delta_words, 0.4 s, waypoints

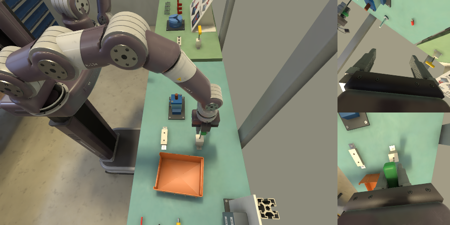R 103 609 292, 0 100 0, 100 0 -5, 24. L -145 504 752, 86 43 -27, 7 42 90, 94. Base. Camera 1602, -5 85 53, 100 6 0

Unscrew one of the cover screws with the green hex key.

R left 13 up 75 away 19 tipaway 0 close 24 L right 0 B500500500
